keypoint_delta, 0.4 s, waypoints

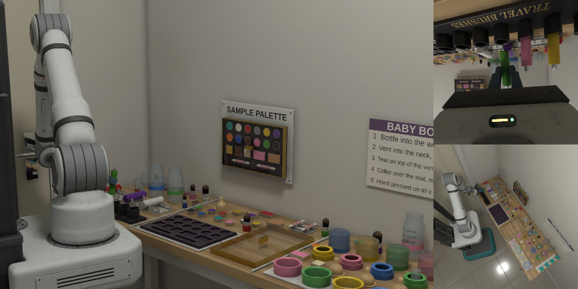R -327 520 1912, 70 51 50, -60 3 80, 18. Base. Camera 613, 0 21 98, 100 0 0

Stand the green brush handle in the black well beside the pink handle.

R474525475504461527526459498 B500500500
